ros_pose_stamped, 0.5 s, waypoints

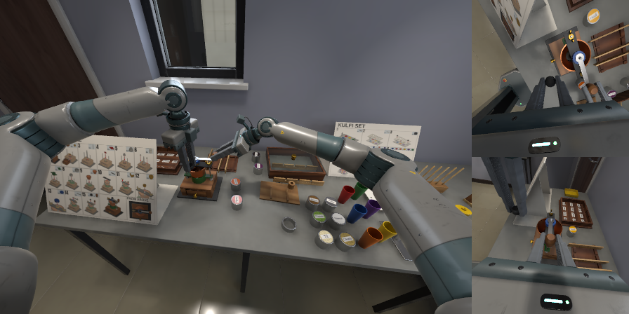R 671 153 225, 4 81 -58, 100 -5 0, 27. L 573 228 246, 1 0 -100, 96 -27 1, 27. Base. Camera 143 10 638, 78 8 -62, 10 -100 0
right_pose: {position: {x: 0.6709, y: 0.1534, z: 0.2250}, orientation: {x: -0.644, y: -0.613, z: -0.330, w: 0.316}}
right_gripper: {position: 0.0270}
left_pose: {position: {x: 0.5731, y: 0.2280, z: 0.2461}, orientation: {x: 0.797, y: 0.604, z: 0.006, w: 0.002}}
left_gripper: {position: 0.0268}
base: {forward: 0.0000, left: 0.0000, turn_left: 0.000}

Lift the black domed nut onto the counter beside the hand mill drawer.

right_pose: {position: {x: 0.7176, y: 0.0998, z: 0.2728}, orientation: {x: -0.669, y: -0.582, z: -0.347, w: 0.304}}
right_gripper: {position: 0.0002}
left_pose: {position: {x: 0.5365, y: 0.2208, z: 0.1159}, orientation: {x: 0.966, y: 0.259, z: 0.000, w: 0.000}}
left_gripper: {position: 0.0004}
base: {forward: 0.0000, left: 0.0001, turn_left: -0.001}
